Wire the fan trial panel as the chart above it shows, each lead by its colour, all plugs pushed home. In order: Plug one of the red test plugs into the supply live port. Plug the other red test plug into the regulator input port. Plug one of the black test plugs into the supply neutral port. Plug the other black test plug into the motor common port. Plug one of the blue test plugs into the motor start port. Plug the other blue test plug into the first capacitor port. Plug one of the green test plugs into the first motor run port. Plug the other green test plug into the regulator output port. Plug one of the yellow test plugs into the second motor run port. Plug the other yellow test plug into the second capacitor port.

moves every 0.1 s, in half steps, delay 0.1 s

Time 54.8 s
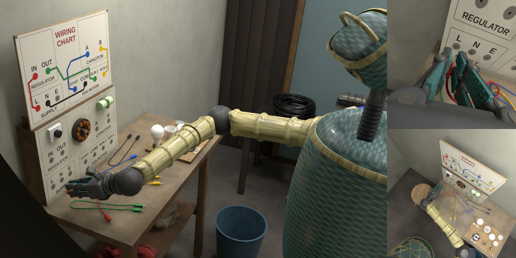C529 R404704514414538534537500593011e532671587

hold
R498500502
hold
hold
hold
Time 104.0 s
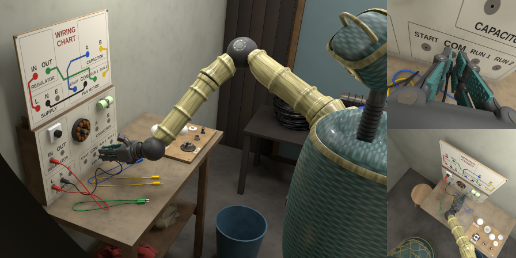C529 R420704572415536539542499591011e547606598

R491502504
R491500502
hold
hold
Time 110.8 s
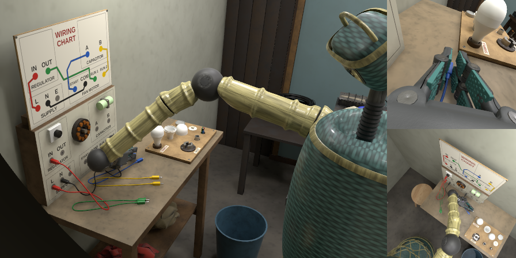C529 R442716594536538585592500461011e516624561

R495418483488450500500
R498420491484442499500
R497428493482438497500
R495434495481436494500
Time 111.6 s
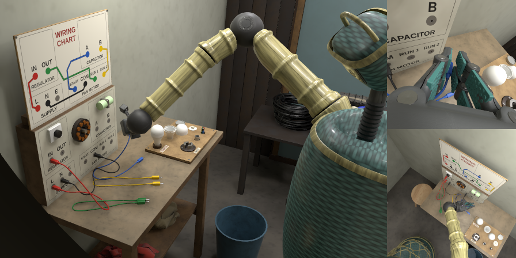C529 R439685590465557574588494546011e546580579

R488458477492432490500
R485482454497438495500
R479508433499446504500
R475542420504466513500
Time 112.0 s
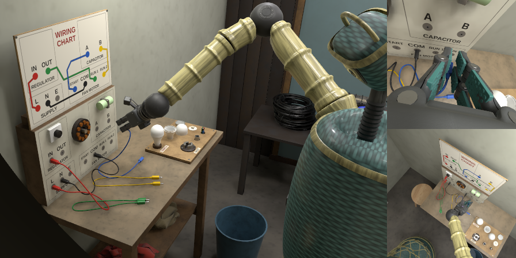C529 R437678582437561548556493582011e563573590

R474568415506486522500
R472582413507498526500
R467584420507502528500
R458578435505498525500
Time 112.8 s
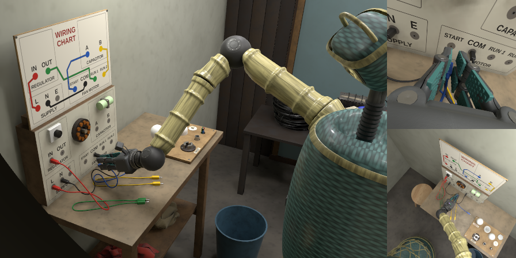C529 R421704556417538541544500590011e540602588

R493502507
R500502502500500500500
hold
R500500502
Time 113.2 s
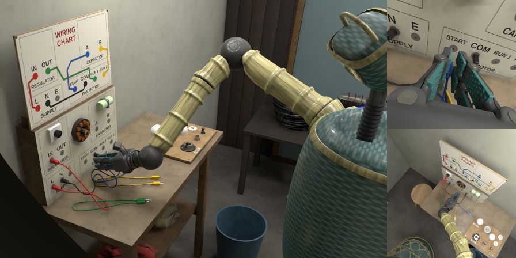C529 R419705557415537538541500591011e540604590

R499498504
R488498508
R475496511500502500500
R469496514
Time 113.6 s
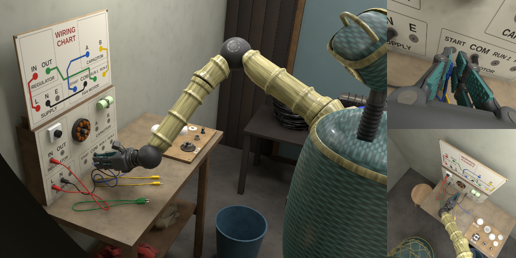C529 R418705558415537538541500591011e540604589

R471498513
R478502510
R485504505
R489502504
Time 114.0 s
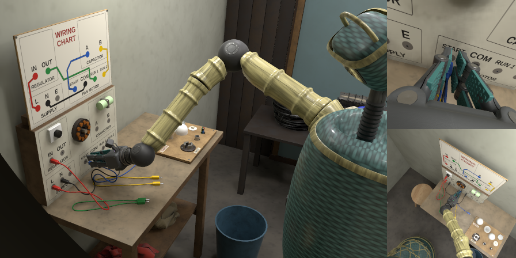C529 R412705561416538539542500591011e538606588

R493498505
hold
hold
R498500502
hold
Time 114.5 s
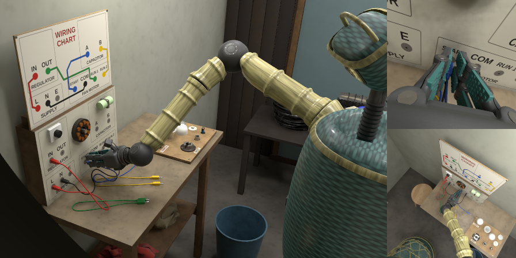C529 R411705561416538538541500591011e538607588

R497500504
R491500504500500500500
R482500507
R478500508
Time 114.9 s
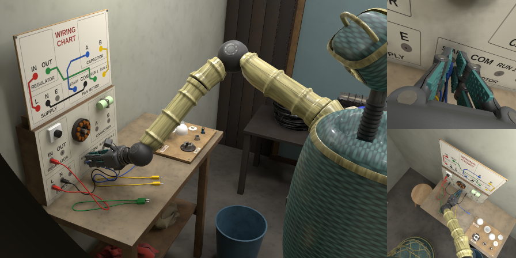C529 R410705561416538538541500591011e538607588

R476500509e492502490
R478500510
R480500506
R485500505
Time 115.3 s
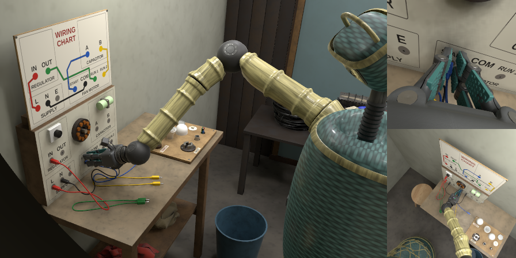C529 R408705562416539538542500591011e537606586

R487500504
R494500501
R500500498
R503500496
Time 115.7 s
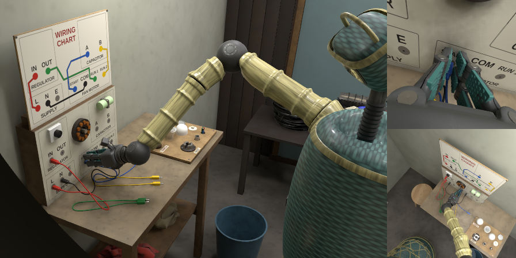C529 R408705562416539539542500591011e537606587

R502500498
hold
hold
R500498498500500500515
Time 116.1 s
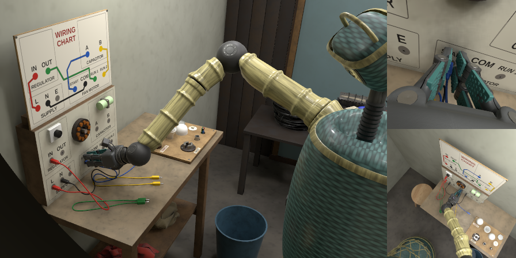C529 R408705562416538539542500591011e537607587

hold
hold
R502500500
R515496495498504498500
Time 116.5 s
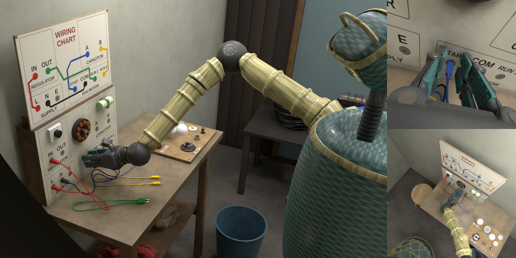C529 R409705562416538539542500591026e537607587

R538488483498510498500
R557474481494514489500
R568462487485520471500
R567454499479524461524e538418493
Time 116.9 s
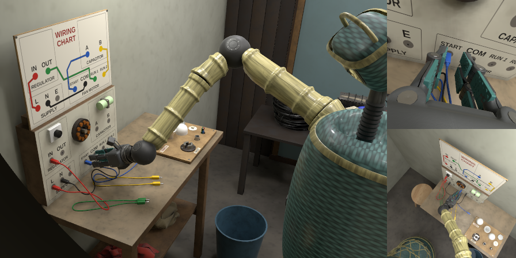C529 R418701559422545544549500587026e539602587

R557458509474526458500e540438504
R549466522473532462500
R550480536480548478500
R553494543495562493500
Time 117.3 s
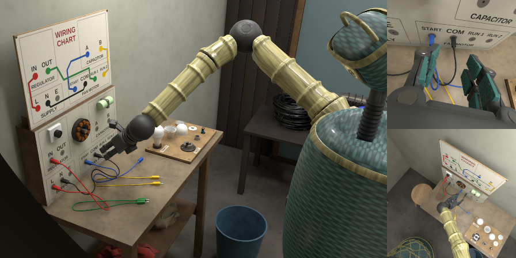C529 R430693562448571547567500574050e547588587

R548508546509566504500
R542518545520568510500
R537526542529568510500
R531528541533566509500
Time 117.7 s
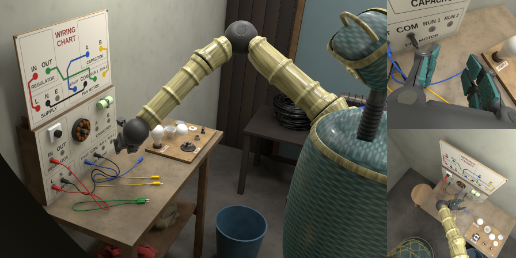C529 R441695572475565572594500534050e542587581

R529530540534566505500
R527536540533564500500
R523544539529560498500
R520550534523552496500e443578450
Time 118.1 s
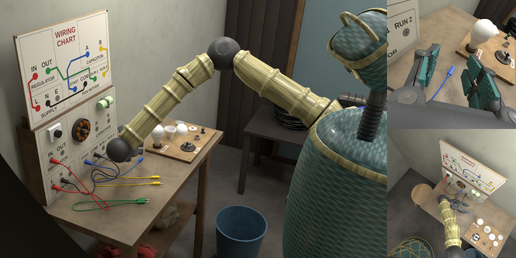C529 R447703581513545588599499486050e527599568

R513548525515536497500e457562459
R507538516506522499500e473540472
R504522509502510500500e487518485
R501506504
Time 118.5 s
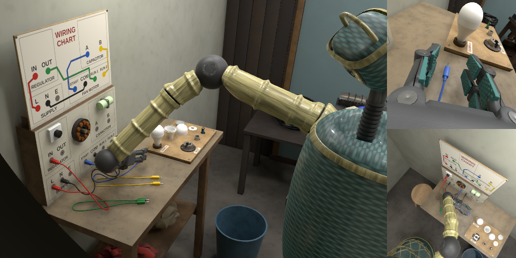C529 R449712586535538586592500462050e518612560

R502500500500500500500
R500498500
R500502500500500500476
R499510504
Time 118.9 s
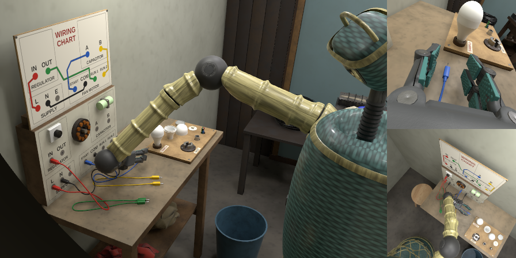C529 R450712587536537586592500462050e518613560

R500518508500502500500
R502526509
R504526509
R503518507
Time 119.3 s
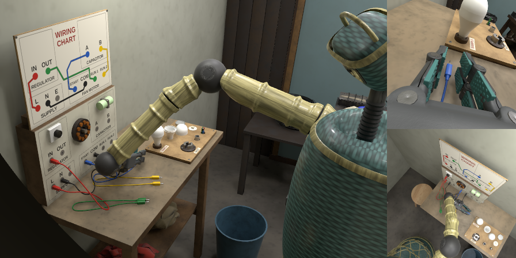C529 R450717588537537585592500461026e517616560

R501510504
R500506500
hold
hold
R500504500498500500474
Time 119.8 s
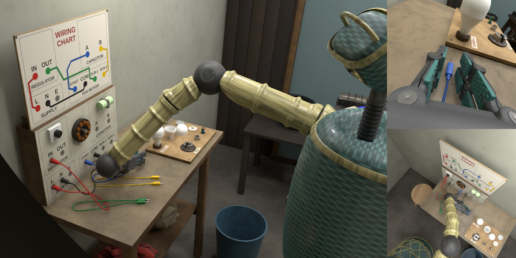C529 R450718589536537585592500461026e517618561

hold
hold
hold
hold
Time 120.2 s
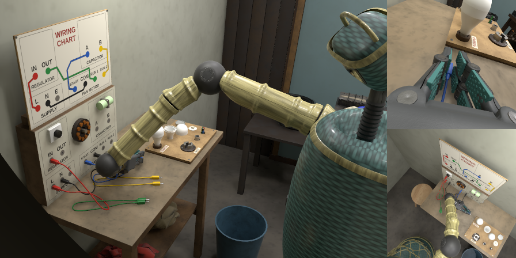C529 R450718589536537585592500461011e517618561

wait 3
R498476489500492498500
R496444481498484498500
R501410484493472496500
R509392494485462493500
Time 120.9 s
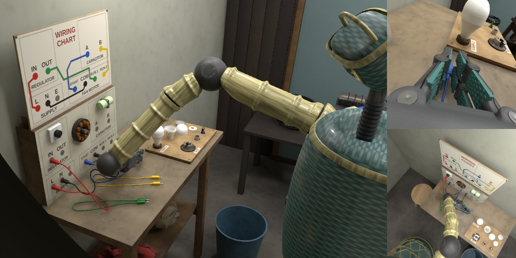C529 R449713587531537587594499467011e518612560

R511392506482452488500
R511404508484446487500
R497424493492438490500
R484440477498432498500
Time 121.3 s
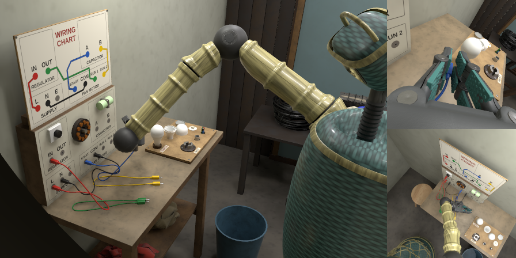C529 R451691587503546589599490502011e534585567

R472458466503430505500
R465470460502428511500
R457480459501428515500
R452484462499430516500
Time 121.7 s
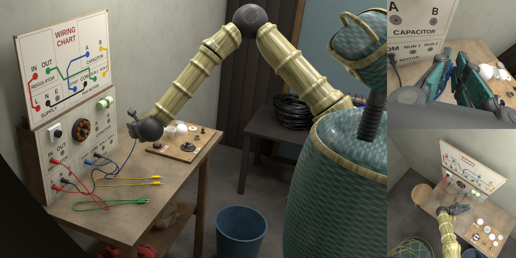C529 R446680580457544578585492552011e548571572

R444492475497434514500
R439496488498442512500
R444504505498458508500e522534553
R454508515499474504500
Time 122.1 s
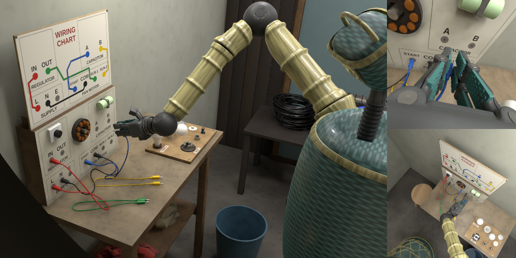C529 R434677574421539548552499586011e558573585

R473506513
hold
R497500504500500500500
hold
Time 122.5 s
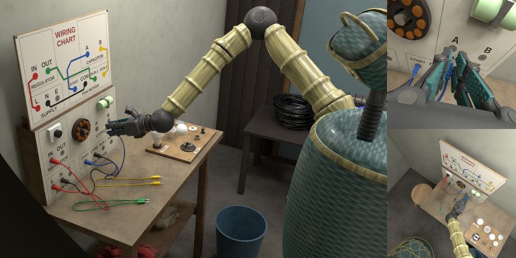C529 R428678576416538538541500591011e559577589

hold
R500500500
hold
R493498503
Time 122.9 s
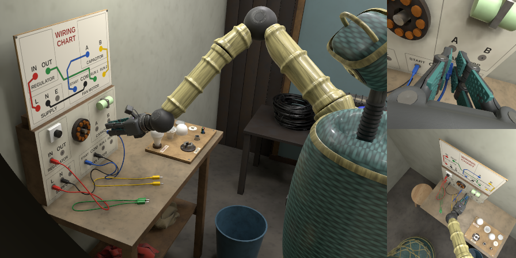C529 R428678576416538538541500591011e559577589

R478498506500500502500
R469498510
R469498512
R473498511
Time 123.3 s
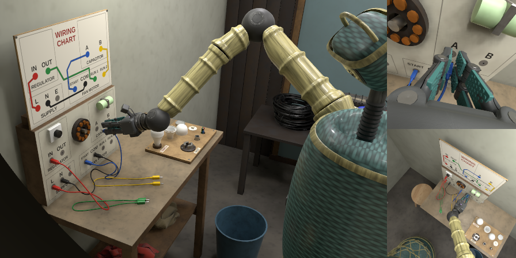C529 R423678578415537538541500591011e557578589

R482502507
R487504506
R491502504
R493500503
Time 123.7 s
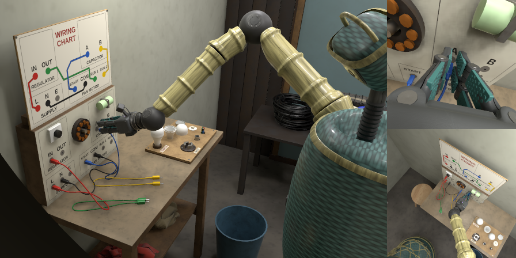C529 R419678580415537538541500591011e555580589

hold
hold
R491500502
R483500505e491502492
R478500508e489504492
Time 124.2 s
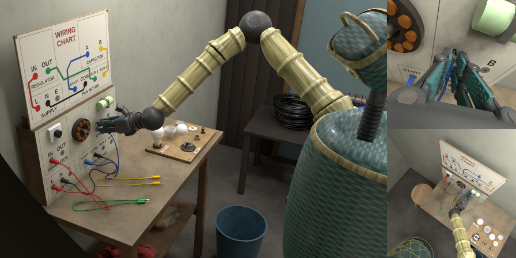C529 R419678580415537538541500591011e555580588

R476500509e491508496
R476500509
R481500504
R483500503
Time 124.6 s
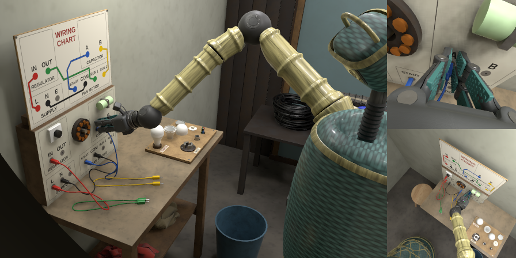C529 R417678581416539538541500591011e553580586

R487500502
R494500499
R501500496
R501500494
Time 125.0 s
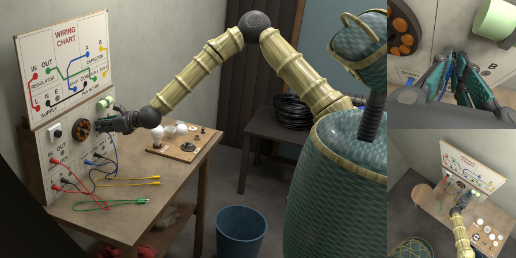C529 R417678581416538538542500591011e554580587

R503500496
hold
hold
R501500496498500500515
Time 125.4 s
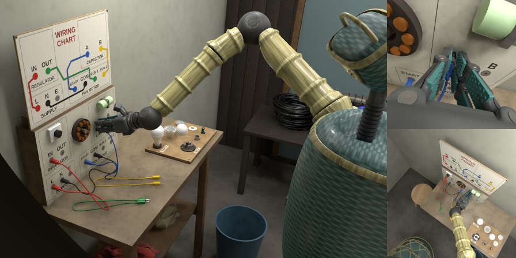C529 R417679581415537538541500591011e554581588

hold
hold
hold
R516496493500498500500
